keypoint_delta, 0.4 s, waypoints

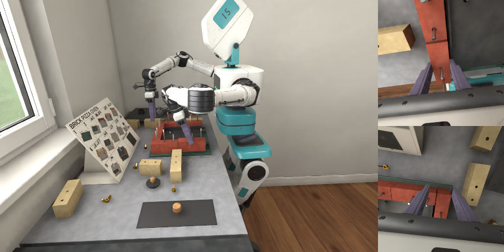R -233 411 1181, 0 100 0, -2 0 100, 59. L -6 445 922, 34 94 1, -2 0 100, 44. Base. Camera 521, -1 37 93, 100 3 0

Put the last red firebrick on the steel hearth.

R500500500501500500500500500 L500507501501500514502500484 B500500500
